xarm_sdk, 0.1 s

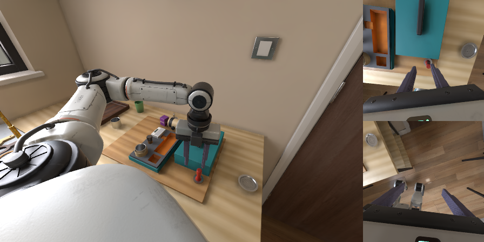R 336 -160 1002, 0 0 -100, 0 -100 0, 128. L 359 319 867, -1 1 -100, 67 -74 -1, 48. Base. Head 54 34. Camera 122 72 1280, 48 67 -57, 81 -58 0
right.set_servo_cartesian([336.4, -159.9, 1002.2, 180.0, -0.1, 0.0])
right.set_gripper_position(850)
left.set_servo_cartesian([359.3, 318.8, 866.8, -179.5, 0.0, 42.4])
left.set_gripper_position(320)
base.move(0.0, 0.0, 0.0)
head.move(54.3, 34.4)

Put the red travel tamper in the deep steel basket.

right.set_servo_cartesian([336.2, -159.9, 1001.9, 180.0, 0.0, 0.0])
left.set_servo_cartesian([368.7, 301.0, 859.8, -179.8, 0.0, 42.4])
head.move(54.1, 34.5)
